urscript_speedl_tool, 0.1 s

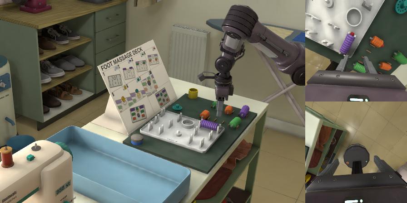R 759 761 1716, 0 100 0, 100 0 9, 110. L 308 805 1583, 0 100 0, 9 0 100, 47. Base. Camera 897, 2 44 90, 100 -5 0

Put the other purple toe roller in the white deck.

speedl(in_tool([0.006, -0.004, 0.002, 0.00, 0.00, 0.00]), a=5) # right
rq_move(0) # right
speedl(in_tool([-0.165, 0.116, -0.003, -0.03, 0.02, -1.15]), a=5) # left
rq_move(146) # left
set_base([0.000, 0.000, 0.00])
